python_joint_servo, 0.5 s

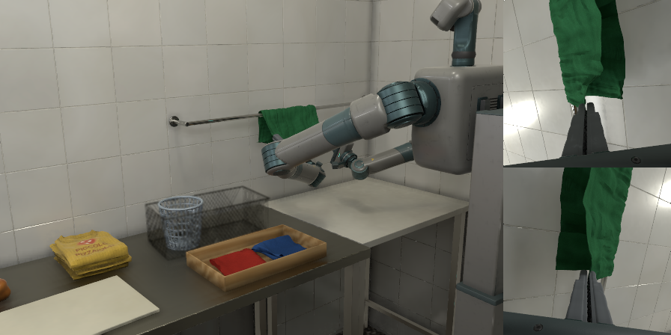R joints 57 25 -90 80 -67 -71 34, 830 -122 324, 89 6 46, -45 -3 89, 2. L joints 63 25 -99 85 -57 -83 28, 810 137 340, 89 6 46, 46 3 -89, 2. Torso joints 933. Base. Camera -854 1295 710, 83 -51 -24, -53 -85 -2
right.servo_j([1.001, 0.439, -1.575, 1.388, -1.164, -1.232, 0.594])
right.gripper.move(0.002)
left.servo_j([1.095, 0.442, -1.721, 1.489, -1.000, -1.456, 0.485])
left.gripper.move(0.002)
torso.move(0.933)
base.move(0.000, 0.000, 0.000)

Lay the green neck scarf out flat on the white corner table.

right.servo_j([1.067, 0.580, -1.544, 1.766, -0.778, -1.213, 0.263])
right.gripper.move(0.005)
left.servo_j([1.160, 0.540, -1.677, 1.823, -0.695, -1.470, 0.238])
left.gripper.move(0.000)
